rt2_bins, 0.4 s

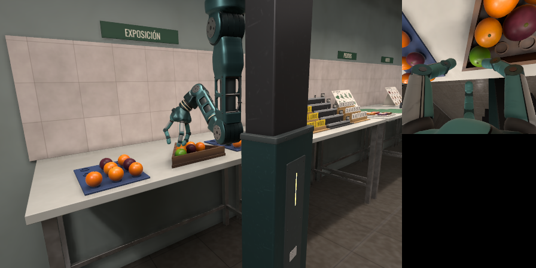R 354 24 102, 2 24 -97, -83 -54 -15, 58, tips 0 -37 152, 32 18 152, -32 19 152. Base. Camera -437 603 323, 72 -66 -19, -68 -73 -4

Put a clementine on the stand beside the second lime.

0 123 194 130 129 101 166 153 128 128 128 128 128 128 128 128 128 128 128 128
